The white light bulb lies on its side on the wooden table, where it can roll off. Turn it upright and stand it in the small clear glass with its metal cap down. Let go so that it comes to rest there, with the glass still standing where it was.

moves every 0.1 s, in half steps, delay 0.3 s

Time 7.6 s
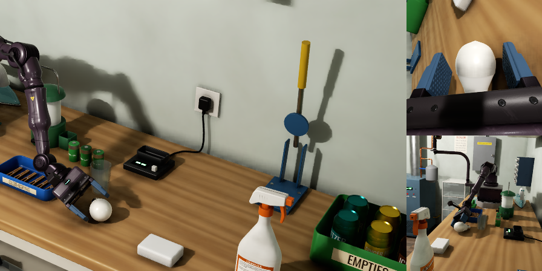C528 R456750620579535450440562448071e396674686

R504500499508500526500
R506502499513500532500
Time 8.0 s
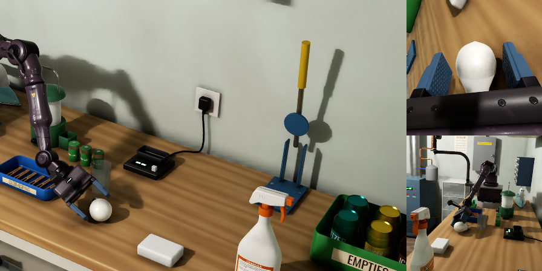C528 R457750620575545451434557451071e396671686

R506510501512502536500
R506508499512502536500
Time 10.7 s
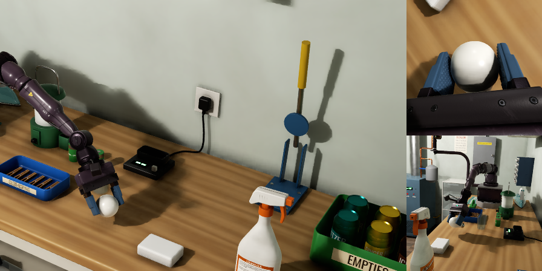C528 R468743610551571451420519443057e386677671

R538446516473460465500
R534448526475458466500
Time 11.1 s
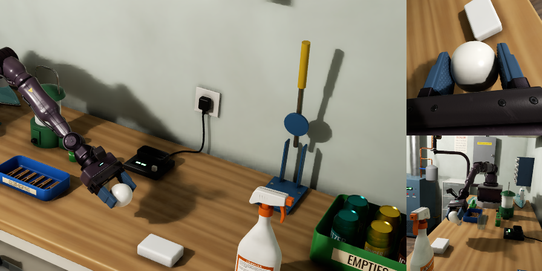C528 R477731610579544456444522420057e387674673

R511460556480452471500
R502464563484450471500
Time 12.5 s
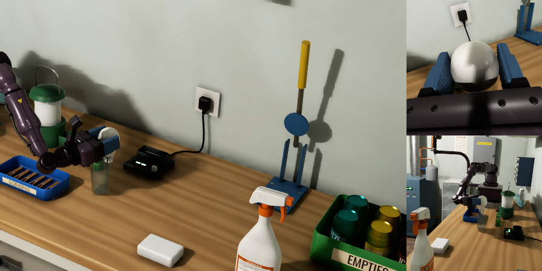C528 R459716657574484565566498425057e382676668

hold
hold
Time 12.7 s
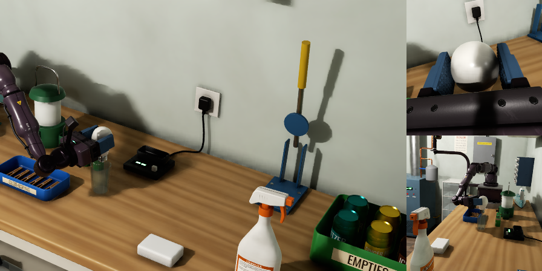C528 R456717659570484569570497429057e382677667

R502512500
R500526502500500502500
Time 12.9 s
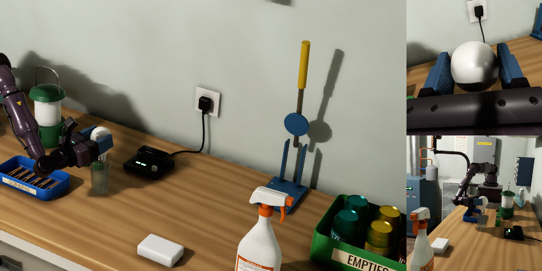C528 R456717659570484570570497429057e382677667

R500538502
R500544500
R500546500
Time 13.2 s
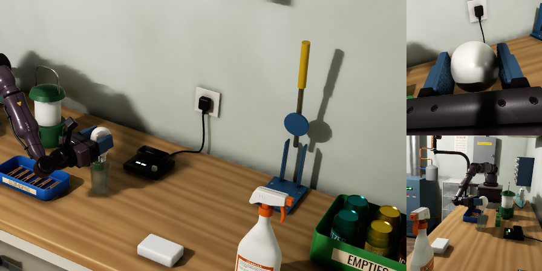C528 R456719659570484570570497429057e382679667

R500542500
R500534500
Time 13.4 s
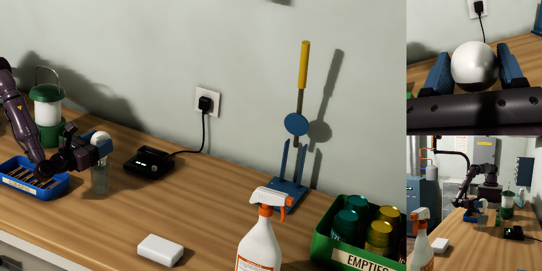C528 R456723659570485570570498429057e382683667

R500524500
R502514500
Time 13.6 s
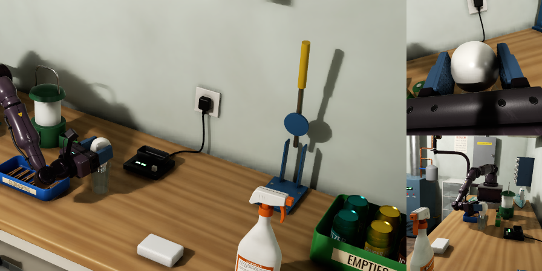C528 R456728659570485570570498429057e382688668

R502508500
R500504500
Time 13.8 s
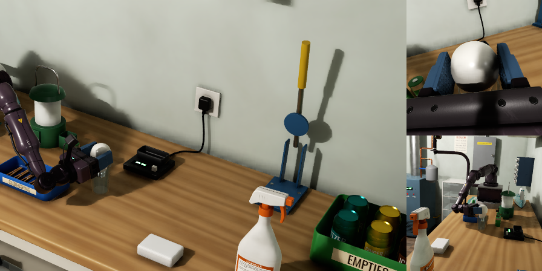C528 R456732659570485570570498429057e382691668

hold
hold
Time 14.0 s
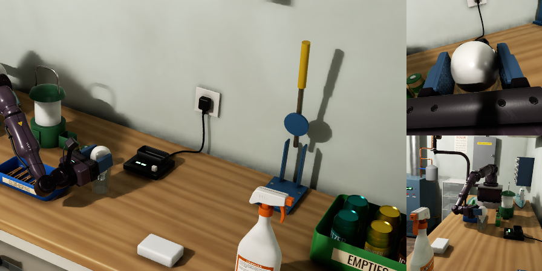C528 R456733660570485570570498429057e382693668

hold
R500500500500500500521
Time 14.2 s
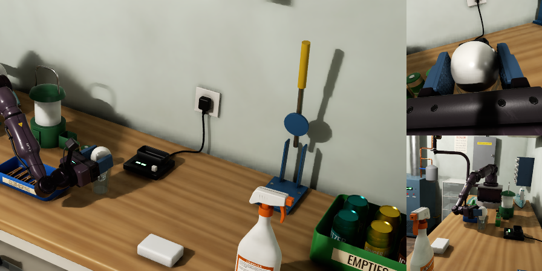C528 R456733659570485570570498429057e382693668

hold
hold
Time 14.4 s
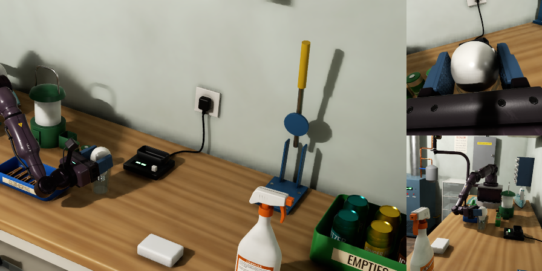C528 R456733659570485570570498429057e382693668

hold
R493492495500500500516
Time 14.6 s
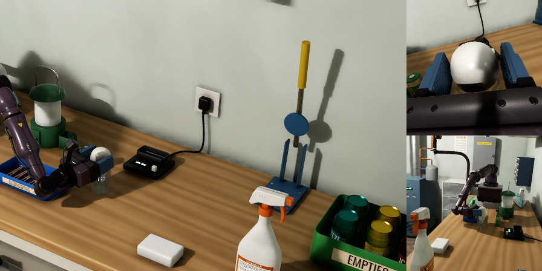C528 R456733659570485570570498429078e382693668

R482478483
R467460466
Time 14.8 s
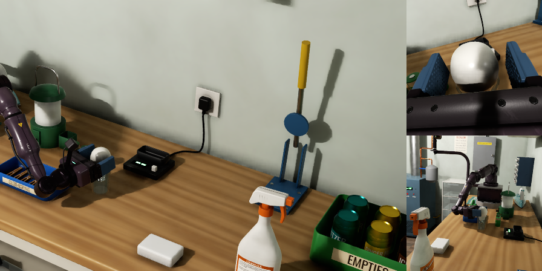C528 R456733659570485570570498429078e382693668

R454446456
R449438451
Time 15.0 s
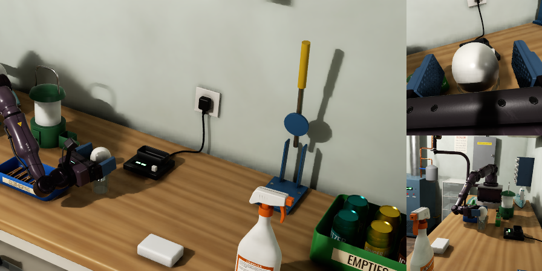C528 R454731658570485570570498429094e381690667

R451440454
R458450461
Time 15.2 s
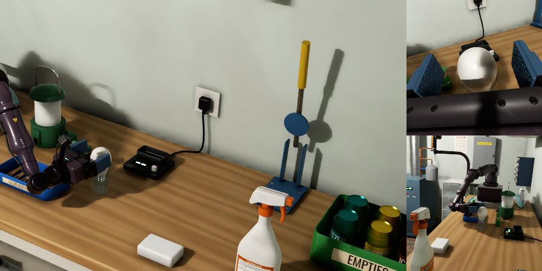C528 R449726653570485569570498429094e379685665

R468464471
R481478481
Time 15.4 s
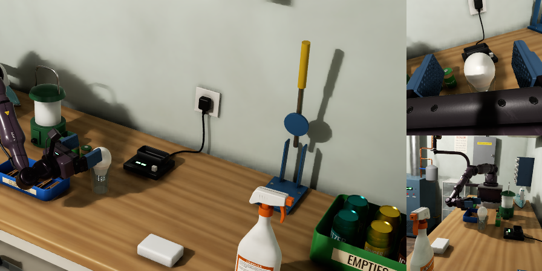C528 R444719648570485569570498429094e376679662

R493490493
hold
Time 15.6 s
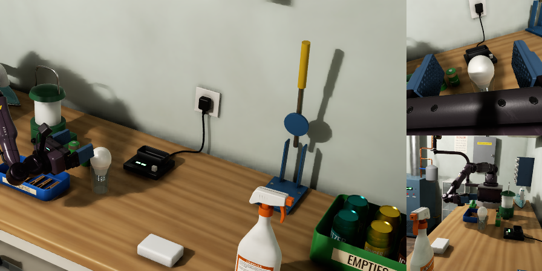C528 R440715645570485570570498429094e374676661

hold
hold
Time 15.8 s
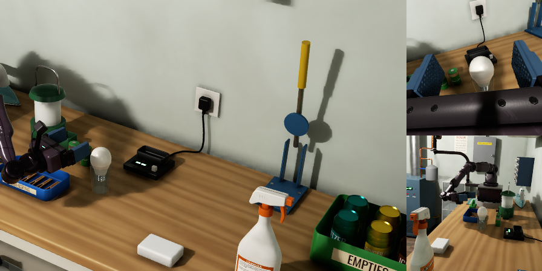C528 R439714644570485570570498429094e374675661

hold
hold
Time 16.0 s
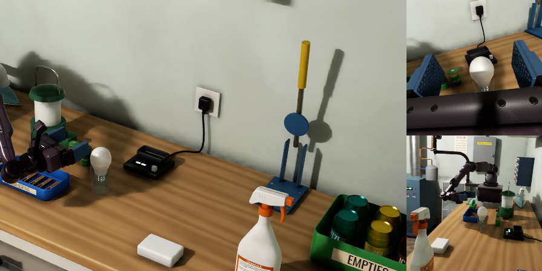C528 R439714644570485570570498429094e374675661

hold
hold
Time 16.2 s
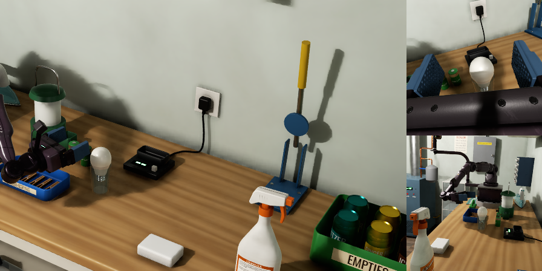C528 R439714644570485570570498429094e374675661

hold
hold
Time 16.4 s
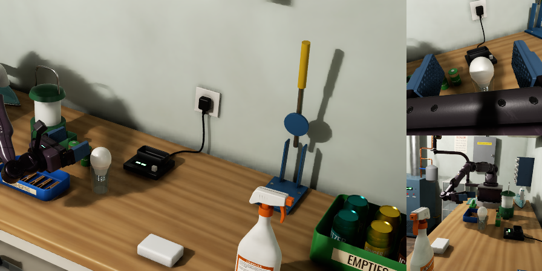C528 R439714644570485570570498429094e374675661

hold
hold
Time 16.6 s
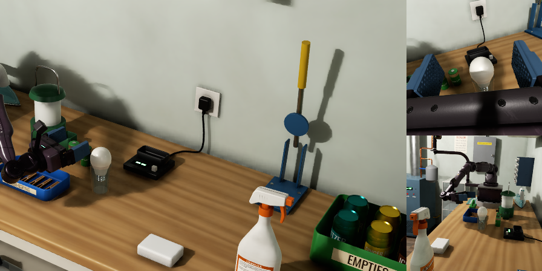C528 R439714644570485570570498429094e374675661

done
